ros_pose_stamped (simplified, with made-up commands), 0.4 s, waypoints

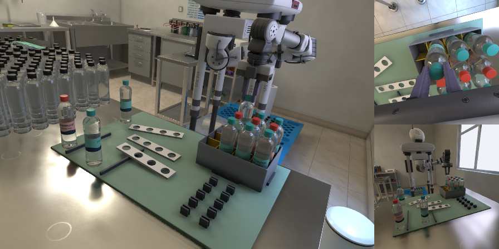R 487 262 251, 0 0 -100, -1 100 0, 25. Base. Camera 1297 517 513, -77 -47 -43, -56 82 11
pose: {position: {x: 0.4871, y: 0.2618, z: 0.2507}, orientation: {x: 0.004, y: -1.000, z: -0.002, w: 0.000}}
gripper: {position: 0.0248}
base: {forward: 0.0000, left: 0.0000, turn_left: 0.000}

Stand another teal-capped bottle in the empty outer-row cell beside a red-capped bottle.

pose: {position: {x: 0.4865, y: 0.2610, z: 0.2057}, orientation: {x: 0.004, y: -1.000, z: -0.001, w: 0.001}}
gripper: {position: 0.0000}
base: {forward: 0.0000, left: 0.0001, turn_left: 0.000}
